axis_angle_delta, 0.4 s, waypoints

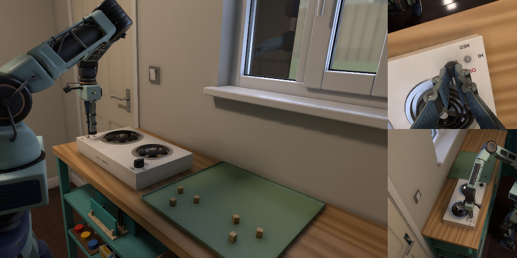R 281 455 132, 0 0 -100, -27 96 0, 12. Base. Camera 118 -687 470, 49 82 -30, 87 -50 4

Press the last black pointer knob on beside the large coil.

position: -0.3 1.1 -0.2; rotation: -0.04 0.13 -0.99 0.9; gripper: 0.0
base: 0.1 0.0 0.0
